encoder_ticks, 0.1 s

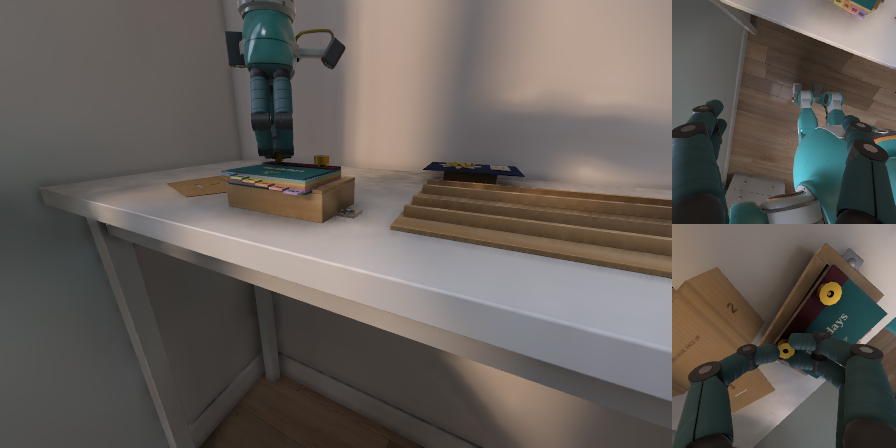R joints 126 10 -73 57 94 -94 -127, 498 165 53, 0 0 -100, -93 -36 0, 8, tips 0 -13 128, 12 12 129, -12 12 129. L joints 145 103 -70 141 -43 102 -15, 261 252 204, 0 0 -100, 0 -100 0, 126, tips 0 75 145, 12 -74 147, -12 -74 147. Torso joints 378. Base. Camera 185 20 90, 91 20 -35, 22 -98 0
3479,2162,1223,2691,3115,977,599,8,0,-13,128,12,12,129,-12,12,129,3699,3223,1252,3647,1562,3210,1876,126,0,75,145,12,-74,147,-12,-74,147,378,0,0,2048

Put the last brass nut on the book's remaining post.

3480,2166,1211,2701,3120,986,940,0,0,-5,124,12,4,123,-12,6,127,3697,3223,1251,3648,1560,3208,1875,126,0,75,145,12,-74,147,-12,-74,147,379,0,0,2048
